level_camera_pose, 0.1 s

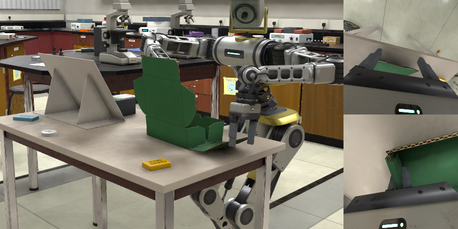R -6 436 1745, 0 100 0, 61 0 -79, 9. L 222 400 1416, -9 99 -11, -65 -14 -75, 97. Base. Camera 454, 0 22 98, 100 -1 0
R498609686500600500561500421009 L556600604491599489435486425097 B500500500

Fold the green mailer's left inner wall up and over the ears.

R499612686500600500562500421004 L553592607494599490445488417097
